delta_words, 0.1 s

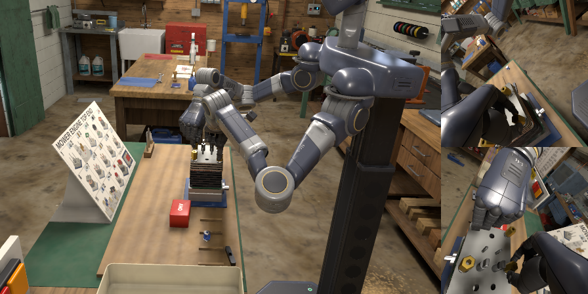R -58 527 1201, 0 100 1, -40 1 -91, 4, tips 12 33 123, 16 60 124, 7 44 67, -9 40 59, -21 39 54. L 27 526 1119, 0 100 0, -4 0 -100, 4, tips 14 -33 124, 15 -62 125, 7 -44 67, -10 -40 59, -21 -39 54. Base. Camera 722, 2 41 91, 100 -6 0

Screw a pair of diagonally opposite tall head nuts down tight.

R left 1 cw 21 close 4t503510498i502491497m500500499r500501499l500500499 L away 1 cw 21 close 4t502489497i502509497m500500499r500500500l500500500 B500500500
